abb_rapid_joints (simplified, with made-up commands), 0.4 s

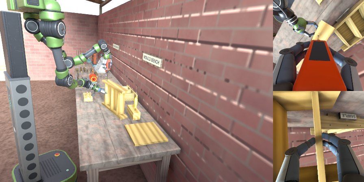R joints -38 9 70 -69 -81 -11, 604 -36 150, 87 -3 -50, 4 100 0, 11, tips 0 -14 143, 12 15 147, -12 14 146. L joints -30 36 92 -27 -96 -145, 621 -37 403, 1 -1 -100, 96 26 1, 35, tips 0 26 144, 12 -27 146, -12 -26 146. Torso joints 749. Base. Camera -316 -1448 745, 66 68 -31, 74 -67 8
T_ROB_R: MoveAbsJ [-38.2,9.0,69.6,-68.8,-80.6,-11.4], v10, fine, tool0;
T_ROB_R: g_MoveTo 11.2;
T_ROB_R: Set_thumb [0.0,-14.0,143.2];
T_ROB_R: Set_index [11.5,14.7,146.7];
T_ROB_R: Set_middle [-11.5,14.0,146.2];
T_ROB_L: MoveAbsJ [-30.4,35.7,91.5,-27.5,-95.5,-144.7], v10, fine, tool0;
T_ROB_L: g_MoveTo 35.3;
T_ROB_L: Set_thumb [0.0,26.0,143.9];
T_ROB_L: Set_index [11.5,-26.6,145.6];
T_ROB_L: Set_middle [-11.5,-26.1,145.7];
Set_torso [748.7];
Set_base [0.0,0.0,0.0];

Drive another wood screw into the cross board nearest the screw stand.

T_ROB_R: MoveAbsJ [-38.0,8.8,69.6,-68.9,-80.6,-11.7], v10, fine, tool0;
T_ROB_R: g_MoveTo 0.1;
T_ROB_R: Set_thumb [0.0,12.0,129.2];
T_ROB_R: Set_index [11.5,-13.4,131.7];
T_ROB_R: Set_middle [-11.5,-12.0,132.2];
T_ROB_L: MoveAbsJ [-30.4,34.8,90.5,-27.2,-93.9,-144.7], v30, fine, tool0;
T_ROB_L: g_MoveTo 20.5;
T_ROB_L: Set_thumb [0.0,-6.0,129.7];
T_ROB_L: Set_index [11.5,0.3,136.5];
T_ROB_L: Set_middle [-11.5,0.4,136.6];
Set_torso [747.8];
